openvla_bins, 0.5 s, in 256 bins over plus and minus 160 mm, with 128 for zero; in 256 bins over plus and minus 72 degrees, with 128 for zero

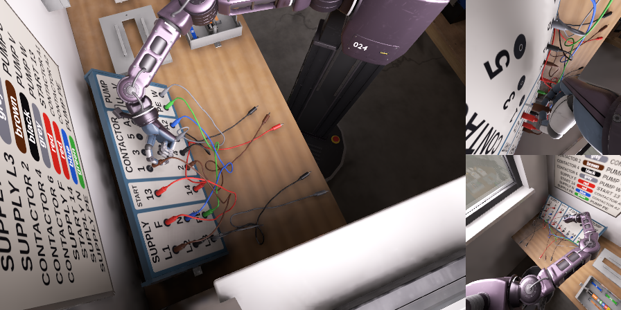R -190 27 810, -4 100 -8, 71 9 70, 2, tips 11 28 91, 15 47 92, 6 38 52, -8 36 46, -19 36 42. Base. Camera 958, 4 -34 -94

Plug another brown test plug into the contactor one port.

125 132 131 132 133 128 0 128 128 128 128 128 128 128 128 128 128 128 128 128 128 128 128 128 128
